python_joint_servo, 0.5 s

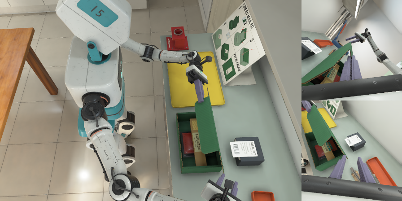R joints 89 69 -67 52 -63 90 -65, 553 -497 240, 43 55 -72, 79 -61 0, 40. L joints 42 8 -33 83 -76 59 -10, 506 -131 233, 0 -100 1, -62 0 78, 2. Torso joints 375. Base. Camera 288 -706 1179, -1 53 -85, 100 -4 -4
right.servo_j([1.551, 1.209, -1.173, 0.911, -1.099, 1.565, -1.138])
right.gripper.move(0.040)
left.servo_j([0.738, 0.148, -0.570, 1.453, -1.319, 1.029, -0.169])
left.gripper.move(0.002)
torso.move(0.375)
base.move(0.000, 0.000, 0.000)

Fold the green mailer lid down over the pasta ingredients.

right.servo_j([1.550, 1.208, -1.173, 0.909, -1.099, 1.565, -1.139])
left.servo_j([0.740, 0.089, -0.512, 1.345, -1.351, 1.092, -0.815])
left.gripper.move(0.000)
